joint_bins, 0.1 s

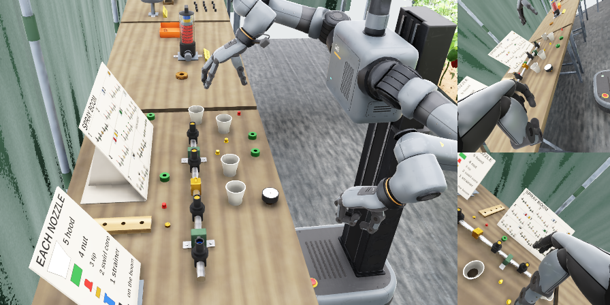R joints 88 51 -56 107 -113 94 -109, 505 2 1120, 0 0 -100, 100 0 0, 96, tips 17 -13 122, 29 106 123, 6 107 125, -18 107 121. L joints -49 62 65 112 114 -90 -54, 283 555 1022, 0 0 -100, -71 70 0, 11, tips 17 -27 107, 26 -66 109, 6 -44 75, -13 -40 66. Torso joints 642. Base. Camera 679 1221 1716, -13 -81 -57, -99 14 2

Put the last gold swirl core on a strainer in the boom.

128 127 128 128 128 128 128 255 128 128 128 128 128 128 128 128 128 128 128 128 128 128 128 128 128 128 128 31 128 128 128 128 128 128 128 128 128 128 128 128 128 128 128 124
